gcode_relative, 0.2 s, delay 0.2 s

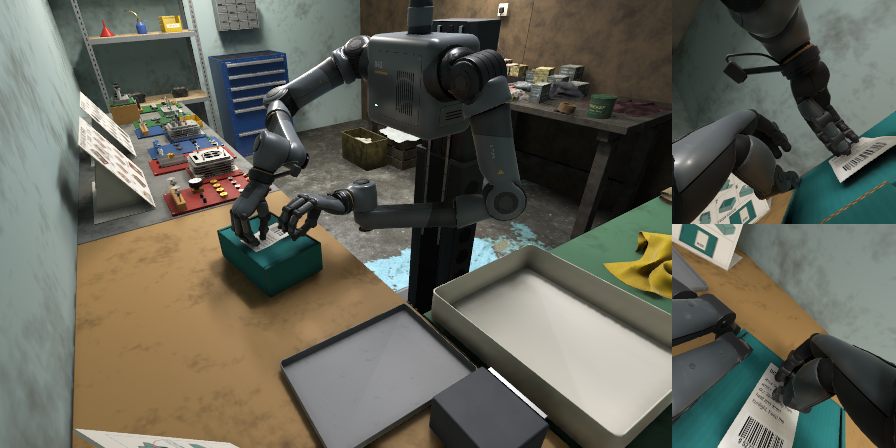R 576 50 100, -7 5 -100, 96 28 -5, 6, tips 17 36 124, 25 59 125, 6 57 124, -14 58 121. L 515 118 133, 81 13 -57, -56 -8 -82, 29, tips 17 -24 123, 26 -70 124, 6 -70 124, -15 -70 121. Base. Camera 797 857 597, -42 -76 -50, -86 50 -5

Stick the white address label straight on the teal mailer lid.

T1 G91 G1 X0.0 Y0.0 Z0.0 A0.0 B0.0 C0.0 S16.2
T1 M100 (index) 0.2 -0.9 0.2
T1 M100 (middle) 0.0 0.9 0.7
T2 G91 G1 X2.1 Y2.3 Z-14.0 A0.0 B0.0 C0.0 S31.1
